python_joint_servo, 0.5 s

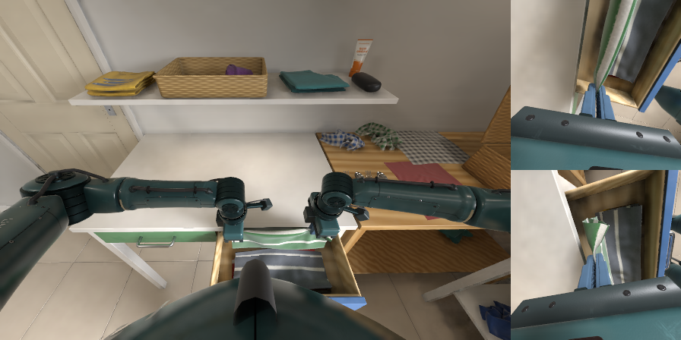R joints 69 48 -93 117 63 -78 -18, 390 -176 899, 11 0 -99, -99 -1 -11, 4. L joints 69 26 -95 109 61 -84 -3, 384 55 893, 11 1 -99, -99 -2 -11, 5. Torso joints 470. Base. Head 0 43. Camera 112 0 1403, 73 0 -68, 0 -100 0
right.servo_j([1.211, 0.845, -1.631, 2.049, 1.099, -1.365, -0.318])
right.gripper.move(0.004)
left.servo_j([1.205, 0.457, -1.651, 1.911, 1.064, -1.459, -0.051])
left.gripper.move(0.005)
torso.move(0.470)
base.move(0.000, 0.000, 0.000)
head.move(0.000, 0.750)

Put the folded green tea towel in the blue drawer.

right.servo_j([1.153, 0.829, -1.657, 1.992, 1.013, -1.299, -0.315])
right.gripper.move(0.006)
left.servo_j([1.167, 0.442, -1.677, 1.859, 1.002, -1.416, -0.053])
left.gripper.move(0.000)
head.move(0.002, 0.748)
